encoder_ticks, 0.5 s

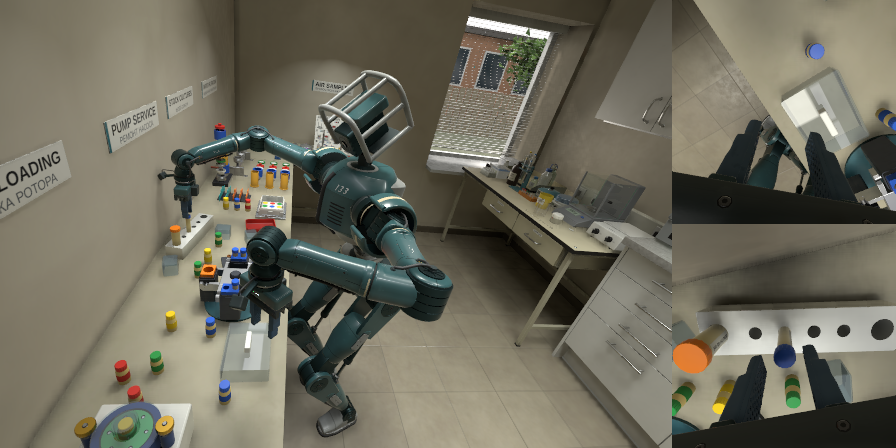R joints 105 47 -117 74 -76 78 -140, 549 -347 139, 1 0 -100, -29 -96 0, 36. L joints 116 71 -108 109 -79 94 -113, 407 350 214, -1 0 -100, 49 -87 0, 44. Torso joints 357. Base. Camera 534 849 762, -41 -78 -48, -91 39 14
3245,2584,721,2889,1185,2936,451,36,3370,2856,820,3291,1145,3118,759,44,357,0,0,2048

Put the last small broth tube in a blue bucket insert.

3226,2584,719,2888,1179,2918,451,16,3370,2856,820,3291,1145,3118,759,44,357,0,0,2048
